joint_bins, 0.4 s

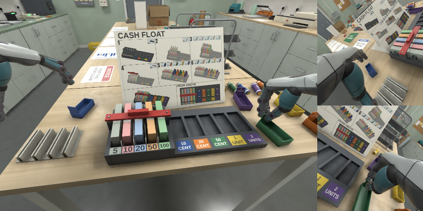R joints 139 95 -91 135 74 -69 40, 565 -409 54, 0 0 -100, 100 5 0, 0, tips 21 47 154, 30 66 155, 6 69 155. L joints 146 77 -87 129 91 -70 26, 602 263 153, 0 0 -100, -87 50 0, 119, tips 21 30 142, 30 -146 143, 6 -147 144. Torso joints 264. Base. Head -7 39. Camera 268 -10 364, 78 -9 -62, -12 -99 0

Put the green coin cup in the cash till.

129 127 130 128 130 126 128 0 129 137 124 127 123 126 128 126 127 128 128 128 128 128 128 128 255 128 128 128 128 128 128 128 128 128 128 128 128 128 128 128
